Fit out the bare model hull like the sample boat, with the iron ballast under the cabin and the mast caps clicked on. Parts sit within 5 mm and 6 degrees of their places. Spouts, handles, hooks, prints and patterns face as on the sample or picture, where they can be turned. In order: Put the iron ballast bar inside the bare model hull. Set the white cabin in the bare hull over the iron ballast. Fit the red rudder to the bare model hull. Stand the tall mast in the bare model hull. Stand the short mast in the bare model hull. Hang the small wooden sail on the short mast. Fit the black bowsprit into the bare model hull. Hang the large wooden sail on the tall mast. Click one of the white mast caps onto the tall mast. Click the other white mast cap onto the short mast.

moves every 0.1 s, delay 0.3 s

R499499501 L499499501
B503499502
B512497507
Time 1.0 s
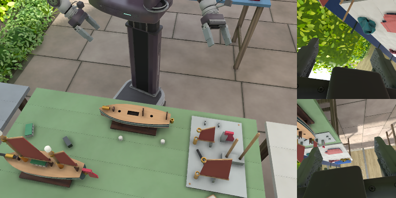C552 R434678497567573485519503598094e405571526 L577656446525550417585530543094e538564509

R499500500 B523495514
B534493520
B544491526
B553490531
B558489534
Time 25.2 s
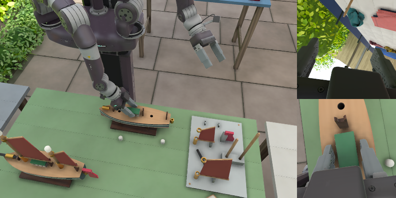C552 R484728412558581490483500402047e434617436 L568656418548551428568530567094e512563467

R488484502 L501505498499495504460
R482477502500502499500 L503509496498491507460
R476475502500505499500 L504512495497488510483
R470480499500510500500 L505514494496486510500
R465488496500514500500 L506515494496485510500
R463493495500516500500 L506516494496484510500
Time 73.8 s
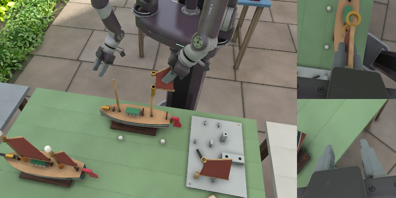C552 R434714462451579462439500579047e453601478 L516666405452587509518500598007e560555431

L500500501
L500502500
L501504500
L501505500
L501505500
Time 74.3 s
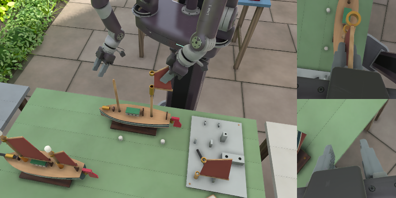C552 R434714462451579462439500579047e453601478 L515666406451587509518500598007e560556431

L501505501
L501504501
L501504501
L501505501
L501504501
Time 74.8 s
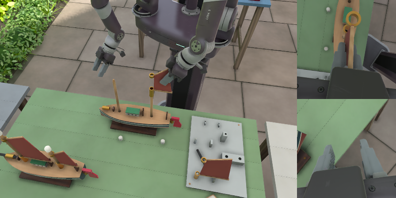C552 R434714462451579462439500579047e453601478 L515669405451587509518500598007e559557428

hold
hold
hold
L501506502
L501513502
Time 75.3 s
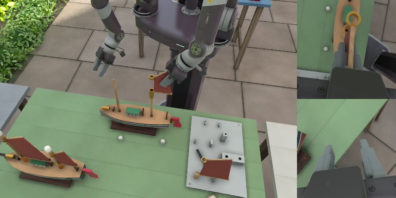C552 R434714462451579462439500579047e453601478 L515672405451587509518500598007e558559427

L501517501500499500500
L501519501
L502522501
L502525501
L501528501
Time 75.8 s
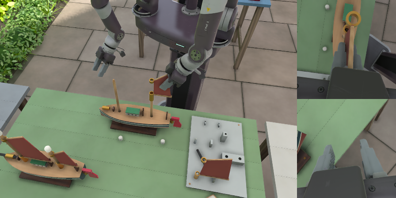C552 R434714462451579462439500579047e453601478 L515678406451587509518500598007e556562423

L501528501
L501524501
L502518501
L502509501
L501502501
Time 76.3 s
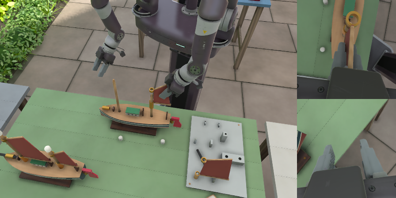C552 R434714462451579462439500579047e453601478 L515693406451587509518500598007e552574415

hold
hold
hold
L500500500
hold
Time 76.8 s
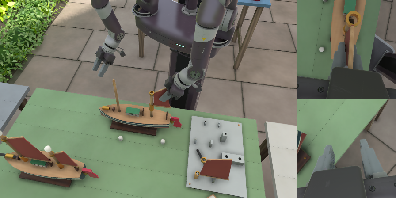C552 R434714462451579462439500579047e453601478 L516697406451587509517500598007e551578413

L500502501
L501504501
L501505501
L501504500
L501504501
L501505501
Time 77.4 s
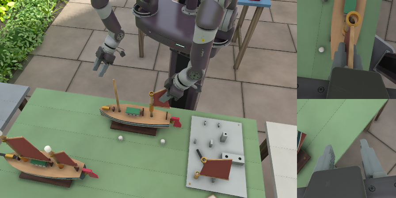C552 R434714462451579462439500579047e453601478 L515698406451587509518500598007e550580413

L501505501
L501505501
L501505501
L501504501
L501504501
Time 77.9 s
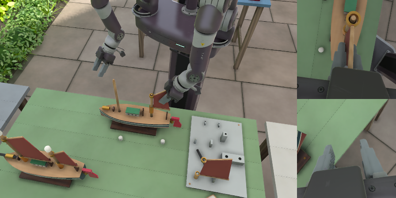C552 R434714462451579462439500579047e453601478 L516701406451587509518500598007e550582411

L501505501
L501505501
L501504500
L501504501
L501505501
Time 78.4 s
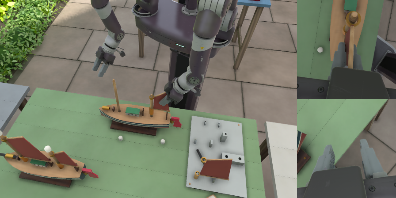C552 R434714462451579462439500579047e453601478 L516704406451587509517500598007e549585410

L501505501
L500504500
L500504500
L501505501
L501505501
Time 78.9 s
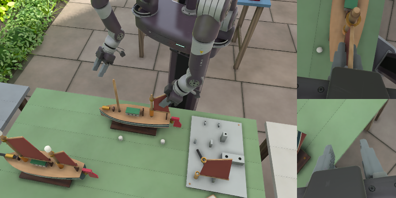C552 R434714462451579462439500579047e453601478 L516707406451587509518500598007e549588409

L501504501500500500522
hold
hold
hold
hold
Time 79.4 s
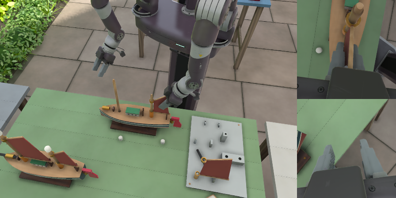C552 R434714462451579462439500579047e453601478 L516710406451587509518500598026e548591408

hold
L505492500
L510483499
L514476498
L517472497500499500512
L519474495500496500500
L518481492500492501500
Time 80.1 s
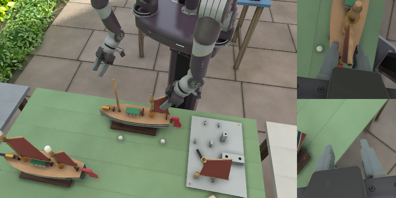C552 R434714462451579462439500579047e453601478 L518707406451587509518500598029e550588409

L516492488500487501500
L515502485500484500500
L515508484500483500500
L514511483500482500500
L514512483500481500500
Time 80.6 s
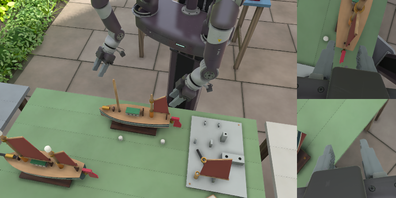C552 R434714462451579462439500579047e453601478 L527696402450586503505500600041e560578411

L514513484500481500500
L514513484499482500500
L514514484499481500500
L513514484499481500500
L513514484499481500500
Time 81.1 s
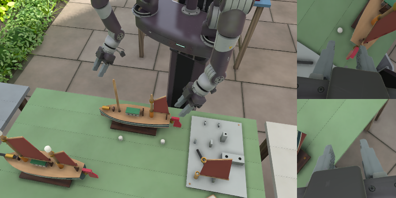C552 R434714462451579462439500579047e453601478 L534702392451586486472499596041e565584409

L514514484500482500500
L514514485500482500500
L513514485499481500500
L513514484499481500500
L513515486499481500500
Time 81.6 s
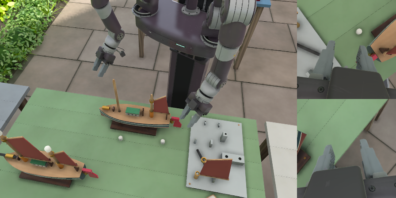C552 R434714462451579462439500579047e453601478 L541711383458586470440499580041e567592407

L514515486499481500500
L514515486499482500500
L513515486500482500500
L513516486500481500500
L512516487499481500500
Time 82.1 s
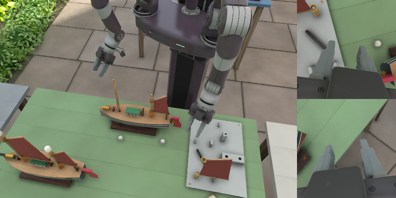C552 R434714462451579462439500579047e453601478 L548719374471585456416499554041e566601405

L512516487499482499500
L513516487499482499500
L513516488499481500500
L512516489499481500500
L511517489500482500500
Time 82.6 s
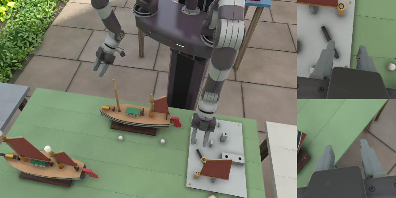C552 R434714462451579462439500579047e453601478 L555729366488585449403500523041e564610402

L511517489500482500500
L510517490499482500500
L509516491499483499500
L507512494500487499500
L504508497500492500500
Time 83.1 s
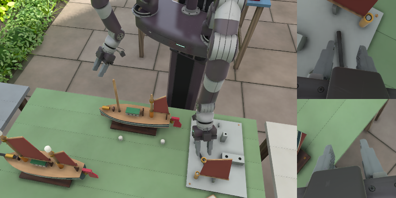C552 R434714462451579462439500579047e453601478 L562739360506585447401499488041e560621398

L502504499499496500500
hold
L500499501500500500500
hold
hold
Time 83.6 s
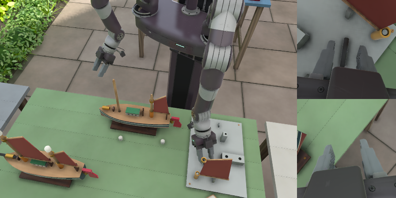C552 R434714462451579462439500579047e453601478 L565745356518584449406500467041e557628396

L501504498
L503509495
L504512492
L503512491
L503512493
L502510495
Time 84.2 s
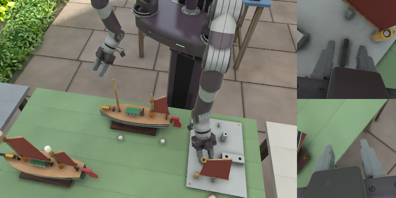C552 R434714462451579462439500579047e453601478 L566747355518584449406500467041e558630395

L501505498
L501501500
hold
L500499501500500500460
hold
